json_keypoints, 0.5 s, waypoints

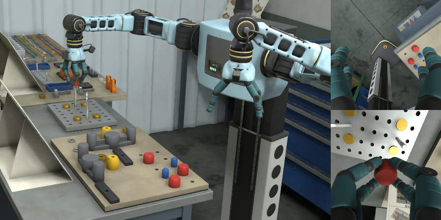R 373 -543 180, 0 1 -100, 1 100 1, 10, tips 19 -13 129, 19 13 129, -19 15 130, -19 -15 130. L 433 316 334, 0 0 -100, 57 -82 0, 112, tips 19 66 131, 19 -66 131, -19 -66 131, -19 66 131. Base. Camera 1522 1199 831, -64 -68 -35, -74 67 5
{"right": {"points": [373.2, -544.1, 299.6, 373.0, -558.5, 179.5, 373.5, -528.0, 179.7], "thumb": [19.2, -13.2, 129.3], "index": [18.6, 13.5, 129.2], "middle": [-18.6, 14.7, 129.8], "ring": [-18.6, -15.3, 129.9]}, "left": {"points": [433.3, 315.8, 454.2, 470.6, 261.5, 334.2, 395.9, 370.0, 334.1], "thumb": [18.6, 66.1, 131.0], "index": [18.6, -66.1, 131.0], "middle": [-18.6, -66.1, 131.0], "ring": [-18.6, 66.1, 131.0]}, "base": [0.0, 0.0, 0.000]}

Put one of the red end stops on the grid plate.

{"right": {"points": [338.6, -673.4, 270.5, 336.1, -683.4, 150.6, 341.3, -664.1, 150.5], "thumb": [18.0, -3.4, 124.4], "index": [18.6, -4.6, 120.5], "middle": [-18.6, -4.8, 120.1], "ring": [-18.6, 5.4, 120.0]}, "left": {"points": [433.2, 315.6, 454.5, 470.5, 261.2, 334.6, 395.9, 369.7, 334.5]}, "base": [-0.1, 0.1, 0.000]}
